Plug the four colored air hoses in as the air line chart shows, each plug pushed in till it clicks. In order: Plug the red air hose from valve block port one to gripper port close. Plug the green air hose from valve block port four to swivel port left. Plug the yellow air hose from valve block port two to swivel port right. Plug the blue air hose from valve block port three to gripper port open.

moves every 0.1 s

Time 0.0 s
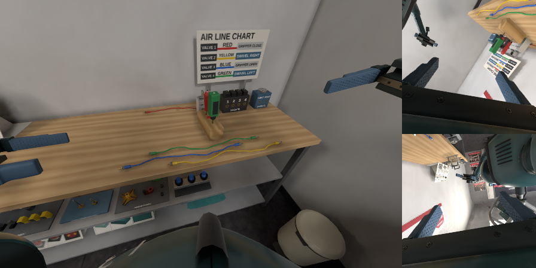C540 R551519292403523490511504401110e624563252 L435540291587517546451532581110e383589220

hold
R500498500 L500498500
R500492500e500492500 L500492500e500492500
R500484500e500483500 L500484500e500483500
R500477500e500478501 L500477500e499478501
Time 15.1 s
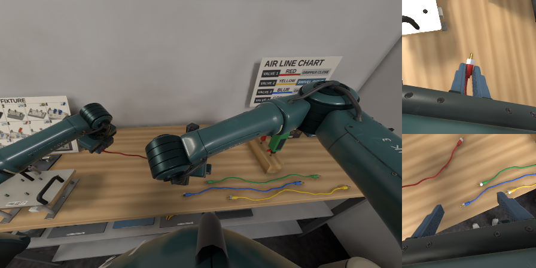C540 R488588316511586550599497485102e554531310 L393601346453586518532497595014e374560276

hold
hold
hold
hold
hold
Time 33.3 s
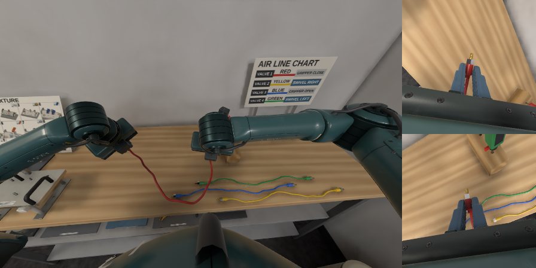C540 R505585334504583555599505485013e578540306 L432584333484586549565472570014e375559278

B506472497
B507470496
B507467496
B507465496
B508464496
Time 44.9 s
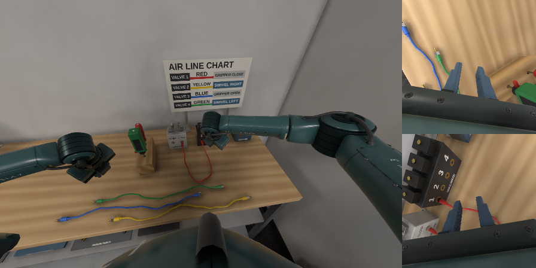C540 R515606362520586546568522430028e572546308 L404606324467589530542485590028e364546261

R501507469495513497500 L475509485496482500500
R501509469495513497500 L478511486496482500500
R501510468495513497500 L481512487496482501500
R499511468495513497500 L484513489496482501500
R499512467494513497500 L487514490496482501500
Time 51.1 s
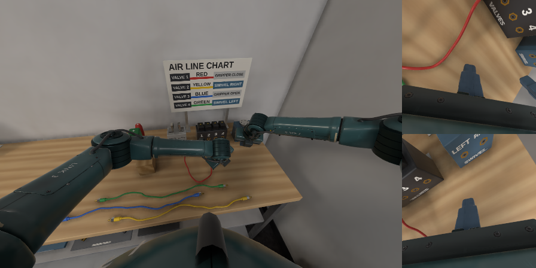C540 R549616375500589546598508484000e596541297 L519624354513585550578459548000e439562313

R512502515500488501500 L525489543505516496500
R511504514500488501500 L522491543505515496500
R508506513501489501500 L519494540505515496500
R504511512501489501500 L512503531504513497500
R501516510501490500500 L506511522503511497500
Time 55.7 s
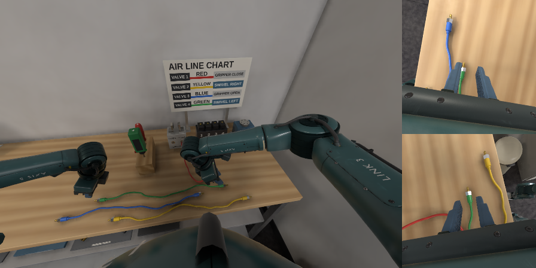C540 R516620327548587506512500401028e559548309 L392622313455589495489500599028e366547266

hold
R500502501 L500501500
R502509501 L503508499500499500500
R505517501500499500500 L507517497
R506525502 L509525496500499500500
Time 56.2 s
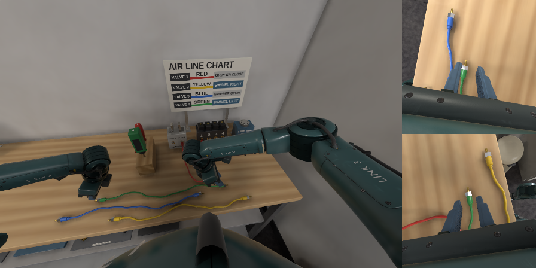C540 R517625327548587506513500401028e559550309 L394627312455589494488500599028e367549268

R506529502500499500500 L509528496500499500500e507509512
R503523501 L505523497
R501515500 L502515499
L500507500
R500502500 L500502500
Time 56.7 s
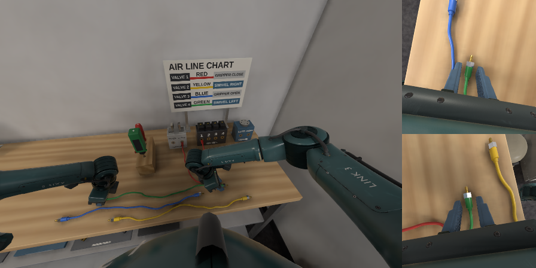C540 R518634328548587507513500401028e558556308 L396636311455589494487500599028e370553272

hold
R500500500
L500501500
R500503500 L500503500
R501506500 L500505500
L500504500
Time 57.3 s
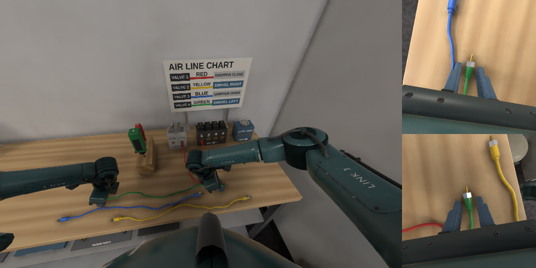C540 R518636328548587507513500401028e558557308 L396637311455589494487500599028e370553272

hold
R499500500500500500472 L500501500500500500472
hold
hold
hold
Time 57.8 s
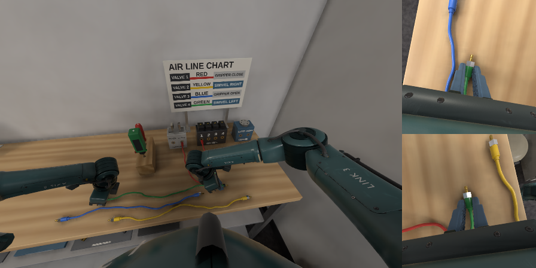C540 R518636328548587507513500401014e558557308 L396637311455589494487500599014e370553272

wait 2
R500500500 L500500501
R500495500500499500500 L500495501500501500500
R501489501500498500500 L501489501500502500500
R502481503500497501500 L505481501501503499500
R503477505500494501500 L511477504502505498500
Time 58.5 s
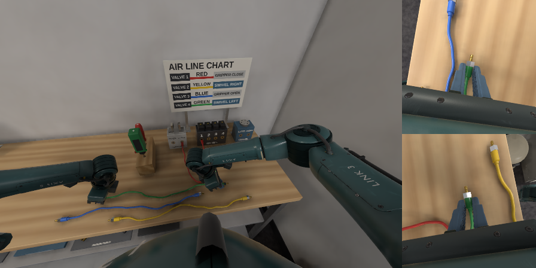C540 R519631328547588508516500401014e559554308 L397633312455589496490499599014e369551271

R506480510500491500500 L524480509503509498500
R510485515500489500500 L536486514503511498500
R512489518501488501500 L544490518503512498500
R512492519501487501500 L548492520504513497500
R513493519501486501500 L549493520505514497500
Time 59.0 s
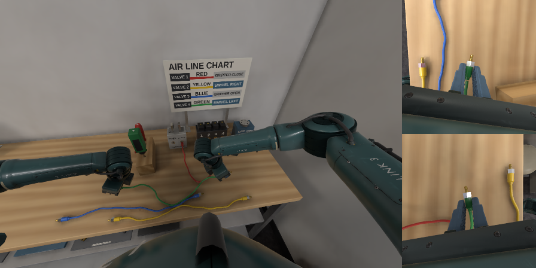C540 R524623336544588519537502407014e566546309 L417625319460591510510493599014e375553280

R513494519500486501500 L548494520504514496500e523504529
R513494520501486501500 L549494520504514496500
R512495520501486501500 L549495521504513497500
R512495519501486501500 L548495522504513497500
R513495519501486501500 L548495523505514496500
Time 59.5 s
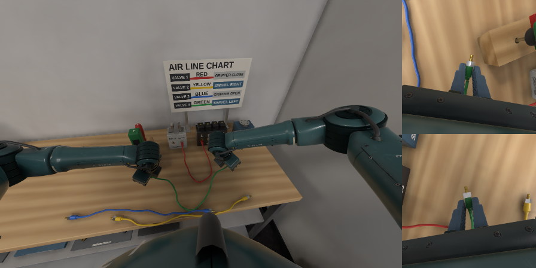C540 R531620347536588531560503420014e575541307 L443622331470592526534485593014e389557296

R513495519501486501500 L548495523505514496500
R512495519500486501500 L547495522504514497500
R512496519500486501500 L547496523504514497500
R513497520501486502500 L547496523505514496500
R512497519501486502500 L547496523505514496500
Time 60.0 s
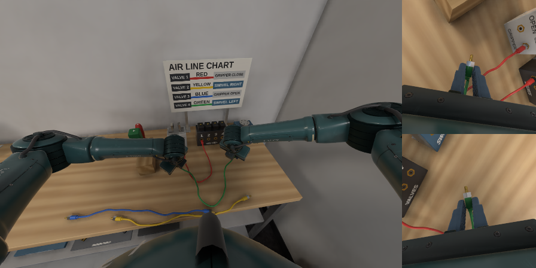C540 R538618357525588540579505439014e584538304 L469620343484590540556475579014e405558306

R512497518501486501500 L546496524504514496500
R512498519501485501500 L546497524504514496500
R513499519501485501500 L546498524505514496500
R513498519501486501500 L547498524505514496500
R512498518501486501500 L546498524505514497500
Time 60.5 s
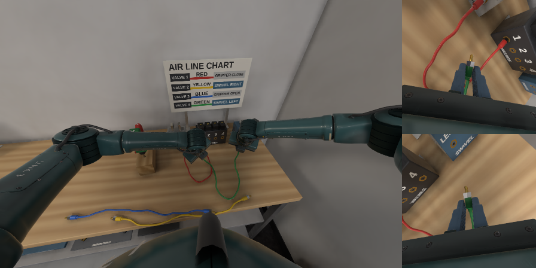C540 R545617367511588546593507463014e592537300 L495619356502587549572465560014e421558312

R512499518501486501500 L545499525505514497500
R512500518500485501500 L545500525504514496500
R512501518500485501500 L545499525504514496500
R512502518501485502500 L544500524505515496500
R512504517501486502500 L540502523505514496500
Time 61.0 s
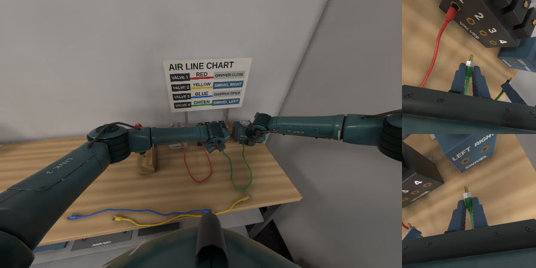C540 R551617377496588548599510490014e596539297 L520618369521582553583456535014e439559314

R510506516501486501500 L534506522504513496500
R505511513501487500500 L523511518504512497500
R501515510501489500500 L511515514504511497500
R499513506500492501500 L503514510503508498500
R499509504500495501500 L500511506501504499500
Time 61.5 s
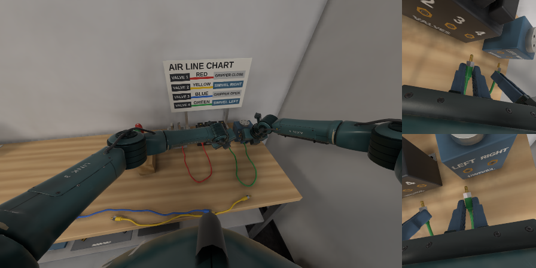C540 R554623384485587547599511512014e595545297 L531624378536577552586450514014e449562312

R499505502 L500505502500502499500
hold
L499500500
hold
hold
hold
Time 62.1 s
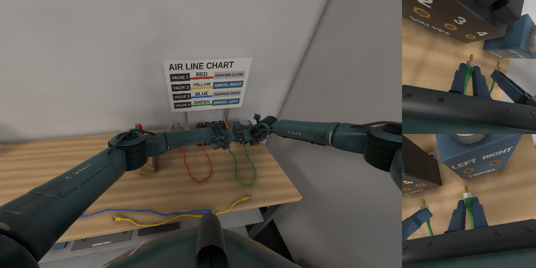C540 R554624384484587547598511514014e594546298 L531625379538577551586450512014e449563312

hold
R501500504 L498501504
R503501509 L495503509
R504502514 L494504514
R504502518 L493505517
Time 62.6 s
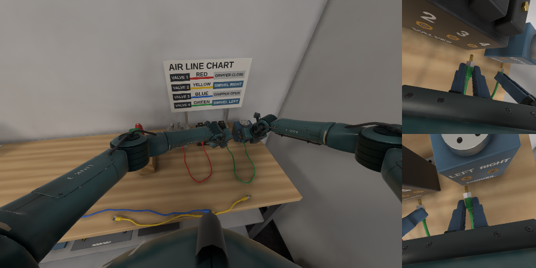C540 R555624389483587546598511514014e592548299 L529626384538577551586450512014e450564312

R501501518 L495503517
R499500516 L496501516
R498500515 L497500515
R498500516 L496501517
R498500517 L497501517
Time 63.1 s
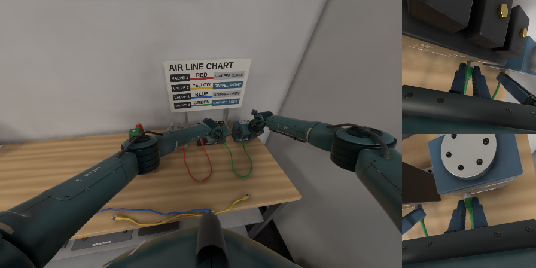C540 R555625396484588545598511514014e583552304 L528627391538578550586450513014e458564311

R498500515502500500500 L497501516
R497500516 L497501514
hold
hold
R498500511 L498501506
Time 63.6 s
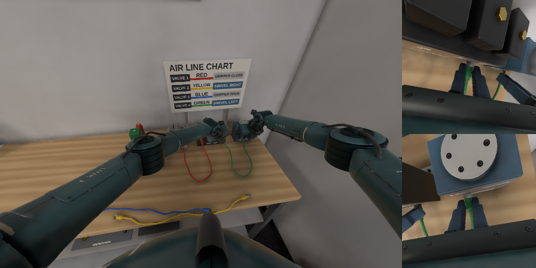C540 R555625397484589544598511514014e581553305 L528627392538578550586450513014e461564311

R499500506 L499501499
R499500502 L499501497
R500500499
R500500498
hold
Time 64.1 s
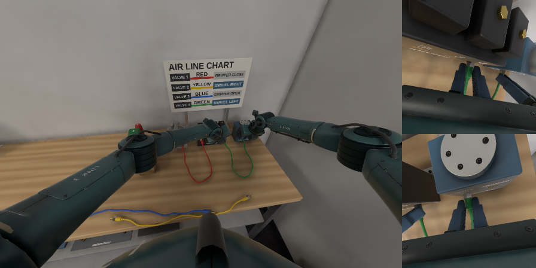C540 R555625394484587547598511514014e586551301 L528627390538577552585449512014e455564310

R499499498
hold
R499499498500500500515 L499501498500499501515
R499499498499500500508 L499501498500499501508
L499500498499500500500
hold
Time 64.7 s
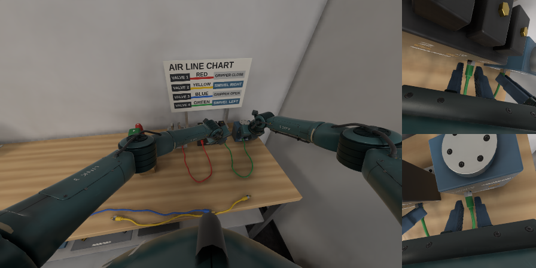C540 R555624394484587546598511514022e586551302 L528627389538577552586450512022e455564311

R501500500 L500500500
R501495498 L499496498
R501489497 L498489496
R502482494 L494482492500499501500
R502478491500502500506 L489477487500498501506
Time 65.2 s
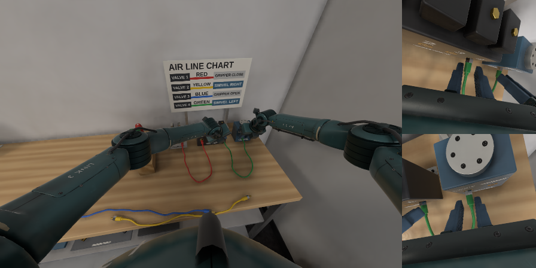C540 R556620393484587546598511514022e589548301 L527623387537577552586450513022e450561312

R500481487500504500500 L482477478498495501500
R498488484500506499500 L475480470497493502500
R496493481499509499500e509481495 L470484464497491503500
R496496480499510499500 L467487462496489503500
R495497480499510499500 L464488463496488503500
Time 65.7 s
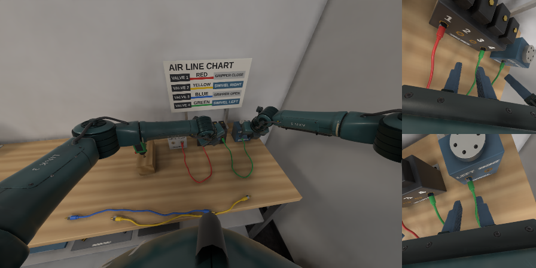C540 R554614384491587548600510501028e595539298 L513613371527580553585454527028e429554314

R495498479499511499500 L462490464496488503500
R495498477499512499500 L460492466495488504500
R495498477499512500500 L459493468495488504500
R495499476499512500500 L457494469495487504500
R495499476499512499500 L456496471495487504500
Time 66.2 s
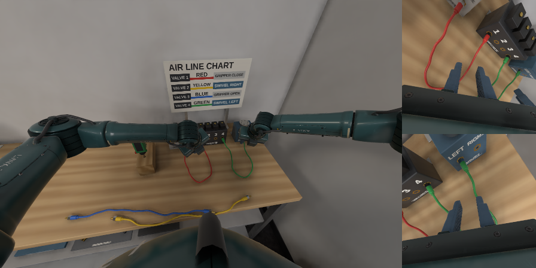C540 R551613371502588547597509479028e598534296 L491608353510585551578462549028e412551311

R494499475499512499500 L455498472495486504500
R494500474499513499500 L455499473495486504500
R494500473498513499500e496494502 L455500475495486504500
R494500472498513499500 L454502476495485504500
R494501472499514499500 L455504476495485504500
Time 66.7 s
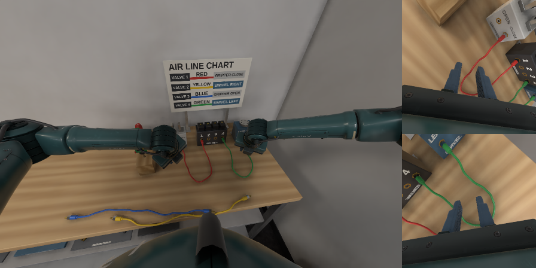C540 R548612357514589543590507456028e597531296 L466607339491589544565471571028e397549304

R493502471499514499500 L455506476494485505500
R492504470498514499500 L456508475494485505500
R493504470498514499500 L457509475495485504500
R493504470499515499500 L459510474495485504500
R493504469499515499500 L461510473494485504500
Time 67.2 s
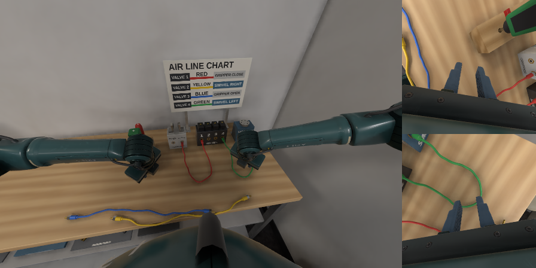C540 R544614341527589536575505434028e593533299 L442611325474592531544483588028e384549293

R493506468499515499500 L463512471494485505500
R492506468499515498500 L465513470495485505500
R492507468498515498500 L469514468495485504500
R492508468498515499500 L471514466495485504500
R493508469499514499500 L475514465495486504500
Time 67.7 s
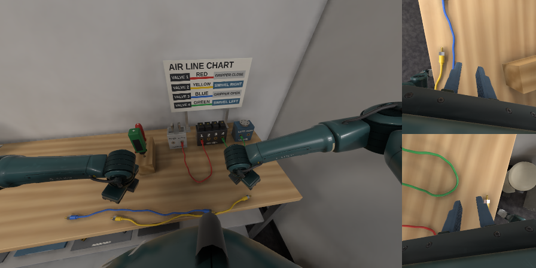C540 R540618323537589525553501415028e587538302 L424618308461591512518495598028e375551281

R493507471499513499500 L480513466496487504500
R494505479499510499500 L486510474497491503500
R497504487499507500500e492502503 L491506484498494502500
R499502494e497499501 L496503493e498498498
R500500498500501500500 L499501498499499500500
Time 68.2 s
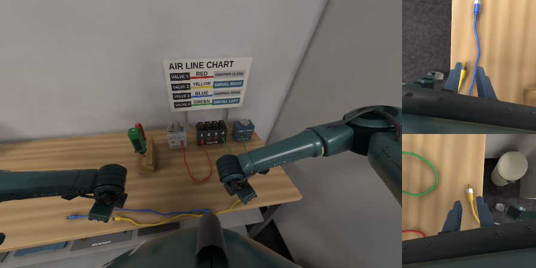C540 R537620313541589517539500408028e583541304 L417622296455590502503500600028e372552276

R500500500
hold
R500502501 L501501500
R503509501 L503508498500501500500
R506517502 L505517497
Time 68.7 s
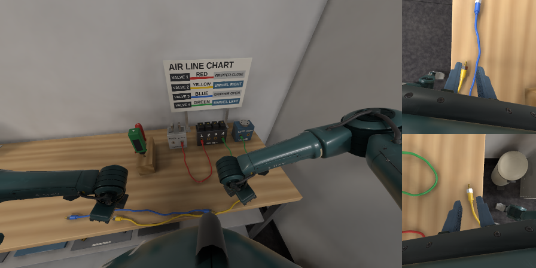C540 R538622313542589517538500408028e583542304 L417624296456590501503500600028e372552277

R507525503500501500500 L506525497500502500500
R507528503 L506529497
R504523501 L504523498
R501515500 L502514499
L500507500
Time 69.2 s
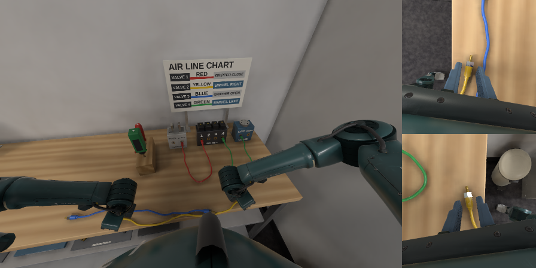C540 R540634314542589517537500407028e583549304 L420635295456590502505500600028e375558280

hold
R500500500 L500500500
hold
R500501500
R500503500 L500502500500501500500
R500505500500499500500 L501504500500502500500
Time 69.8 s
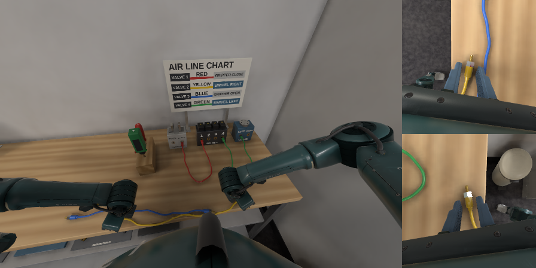C540 R540635314542589517537500407028e582549304 L420637295456590502506500600028e376559280

R500504500 L501504500
hold
hold
R500500500500499500472 L500500500500500500472
hold
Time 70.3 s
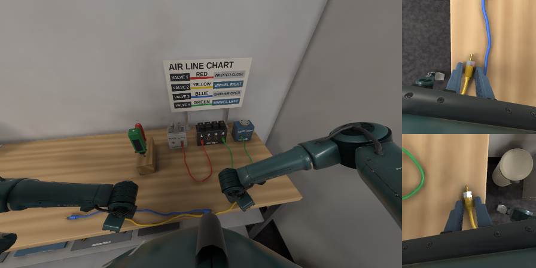C540 R540636314542589518539500408018e582550304 L420637295456590503507500600019e376559280

hold
hold
R500499500
R500495500 L499495500
R500489500500499500500 L500489500500501500500
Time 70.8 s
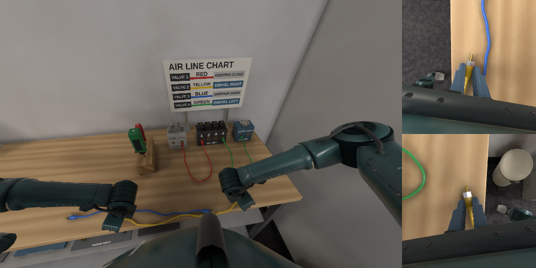C540 R540634314542589518539500408014e582549303 L420636295456590503507500600014e376559280

R501479502500497500500 L501479504500503500500
R502470504499496500500 L503470509500505500500
R503465508499495499500 L506465517500506500500
R504463512500493499500 L508464526500507500500
R506463514500493499500 L510465532500508500500e507484515
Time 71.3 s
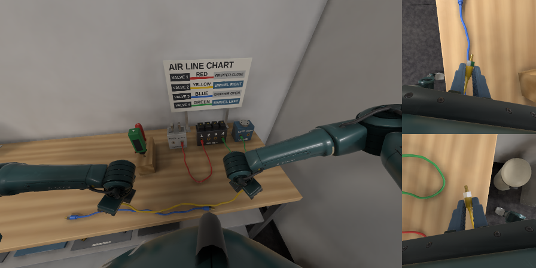C540 R542617318540589522548500412014e587539302 L423619304457590508518500598014e375553281

R506462516499493499500 L512465535500508500500e509482518
R506464517499492499500 L515466535500509500500e512486519
R507466518500491499500 L518468536501509500500e514488520
R508469520500490499500 L522470536501510500500e517482523
R508472521499490499500 L525471536500511500500e521476525
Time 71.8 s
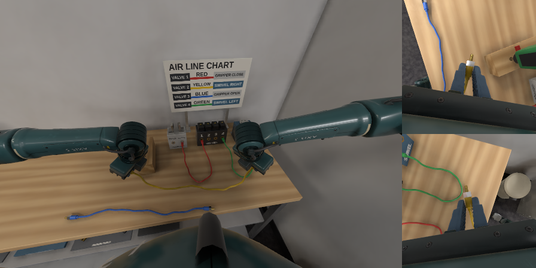C540 R546598328537589527562498422014e593526298 L433601323459590516535500594014e382544292

R509476522499490499500e505493494 L529475535500512500500e525473524
R509479524500489499500e508487492 L533478534501512499500e528478522
R510485525500488499500 L536484532501512499500e529488522
R509490525500488499500 L539488531501513499500e531494521
R510495526500488499500 L542493529501513499500e533496520
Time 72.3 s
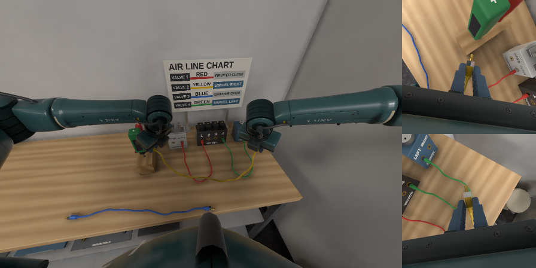C540 R551589341533588534577495437014e598521293 L452592341464590525556499583014e398534305

R510501527499487499500 L545499526501514499500e536498519
R510506527499487499500 L546505522501514500500
R510510527500487499500 L546509521501513500500
R510515527500487499500 L546513519501513499500
R509518526500487499500 L546516517500514499500
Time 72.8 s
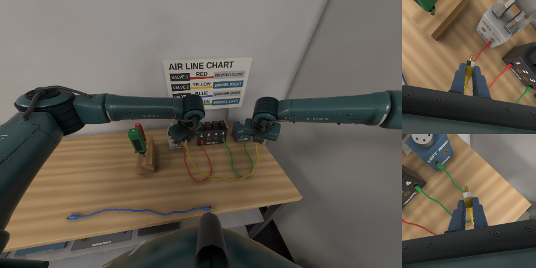C540 R556594356526588540590492458014e600524292 L477596353472590534575498566014e418535314

R509520526500487499500 L545520517501514499500
R510522527499487499500 L544523517501513499500
R510524527499487499500 L542524517501513499500
R509525527500486499500 L539526518501514499500
R509526528500485499500 L536527520501515499500
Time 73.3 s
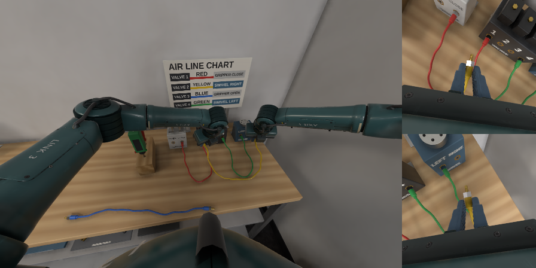C540 R562607371517588544598489482014e599531294 L501608362483590541589497545014e438542317

R510525528500485499500 L532527523501515499500
R509524527500486500500 L526526524500514499500
R507524526499486500500 L519525524500514499500
R504523521499487499500 L511524521501513499500
R500521514500489499500 L505523516501511499500
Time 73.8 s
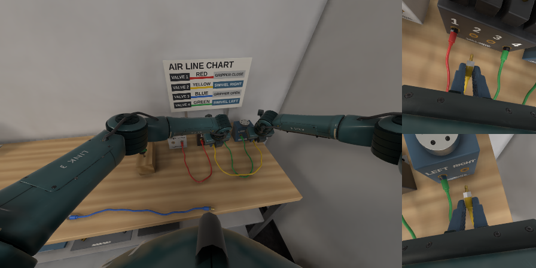C540 R566620384507589546599487508014e594541298 L512622374494590544598496521014e451551315

R498516508500493499500 L501517510501508500500
R499510505500496500500 L500511505501505500500
R499504502500498500500
L499502500
hold
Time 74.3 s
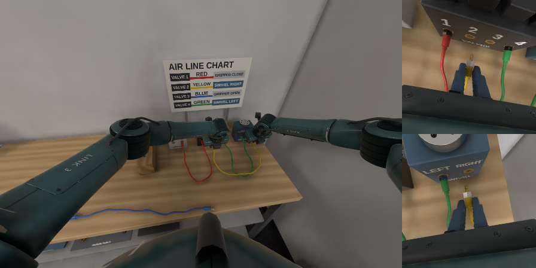C540 R566624386505589546598487514014e592545299 L512626376497589545599496514014e452554314

hold
R502500504 L497500504
R503501509 L494501509
R504501514 L491502513
R504501517 L491501516
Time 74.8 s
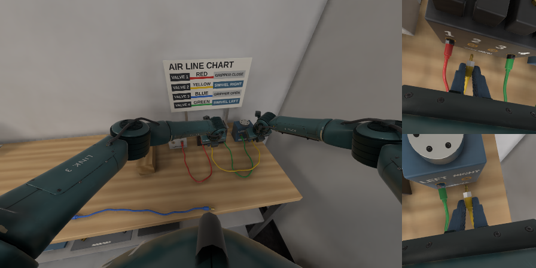C540 R567624391505589546598487514014e590546301 L509627381497589545599496515014e452555314

R502501517 L493500516
R499500515 L496501515
R498499515 L497501515
R497499518 L496500517
R497499517 L496500516
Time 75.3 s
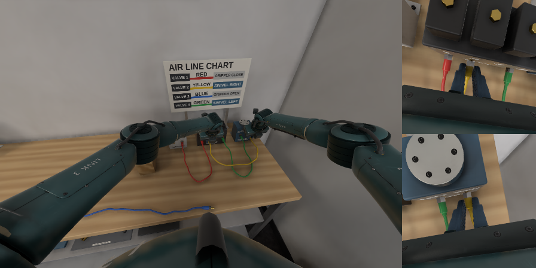C540 R567624398506590544598487514014e581551305 L508627388497590543599496514014e458556313

R497499517 L496500516
hold
L496500513502500500500
hold
hold
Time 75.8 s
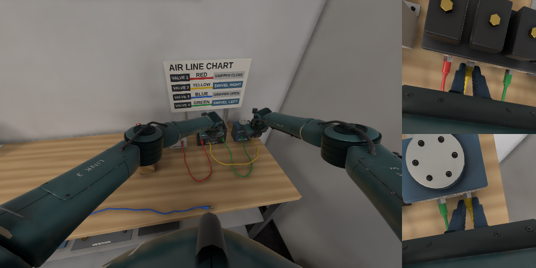C540 R567624398506590543598486514014e578552306 L508627389497590543599496515014e461557313

R498500511 L498500505
R499500507 L499500499
R499499502 L499500497
R500499499
R500499499
